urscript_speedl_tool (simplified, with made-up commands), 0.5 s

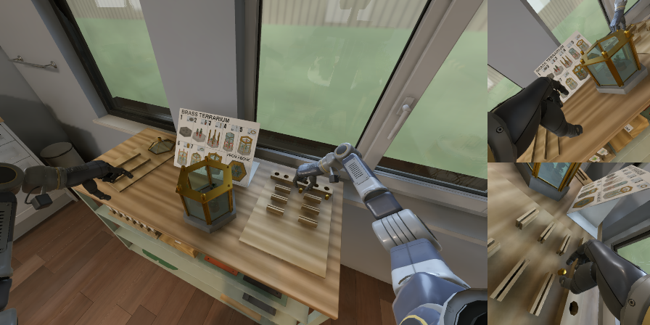R 258 606 533, 0 100 0, -91 0 41, 16, tips 15 25 124, 15 69 125, 6 44 74, -10 40 66, -21 39 60. L -411 448 398, 22 94 26, -60 34 -73, 51, tips 15 -2 124, 15 -92 125, 6 -44 74, -10 -40 66, -21 -39 60. Base. Camera 650, 0 66 76, 100 0 0

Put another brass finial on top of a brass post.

right: speedl(in_tool([0.000, 0.000, 0.030, 0.00, 0.00, 0.00]), a=5)
right: rq_move(214)
right: set_thumb([0.000, 0.004, 0.000])
right: set_index([0.000, -0.003, 0.000])
right: set_middle([0.000, 0.000, 0.000])
right: set_ring([0.000, 0.000, 0.000])
right: set_little([0.000, 0.000, 0.000])
left: speedl(in_tool([0.000, 0.000, 0.000, 0.00, 0.00, 0.00]), a=5)
left: rq_move(120)
left: set_thumb([0.000, 0.000, 0.000])
left: set_index([0.000, 0.000, 0.000])
left: set_middle([0.000, 0.000, 0.000])
left: set_ring([0.000, 0.000, 0.000])
left: set_little([0.000, 0.000, 0.000])
set_base([0.000, 0.000, 0.000])
